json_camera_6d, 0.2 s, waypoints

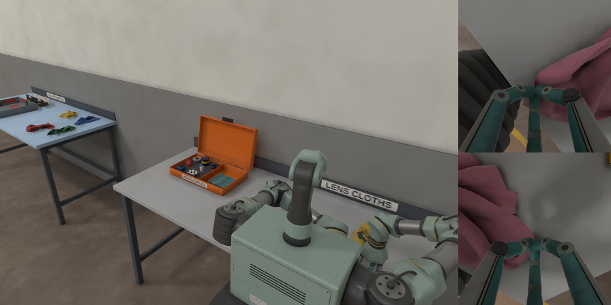R 543 470 1192, 1 89 45, 96 12 -26, 0, tips 0 -9 144, 4 1 142, -6 4 144. L 354 489 1152, -4 90 43, 58 -33 74, 0, tips 0 10 144, 6 -6 143, -5 -4 142. Base. Camera 966, 1 -90 -43
{"right": {"position": [0.543, 0.470, 1.192], "rotation": [0.282, -0.436, 0.854, 0.959, 0.118, -0.257], "gripper": 0.000, "thumb": [0.000, -0.009, 0.144], "index": [0.004, 0.001, 0.142], "middle": [-0.006, 0.004, 0.144]}, "left": {"position": [0.354, 0.489, 1.152], "rotation": [-0.813, -0.280, 0.511, 0.581, -0.333, 0.742], "gripper": 0.000, "thumb": [0.000, 0.010, 0.144], "index": [0.006, -0.006, 0.143], "middle": [-0.005, -0.004, 0.142]}, "base": [0.000, 0.000, 0.000]}

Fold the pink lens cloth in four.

{"right": {"position": [0.545, 0.447, 1.188], "rotation": [0.284, -0.440, 0.852, 0.959, 0.129, -0.253], "gripper": 0.000, "thumb": [0.000, 0.002, 0.139], "index": [-0.008, -0.005, 0.134], "middle": [0.008, -0.005, 0.134]}, "left": {"position": [0.357, 0.465, 1.147], "rotation": [-0.806, -0.285, 0.519, 0.591, -0.330, 0.736], "gripper": 0.000, "thumb": [0.000, 0.000, 0.138], "index": [-0.005, 0.003, 0.135], "middle": [0.006, 0.004, 0.135]}, "base": [0.000, 0.000, 0.000]}
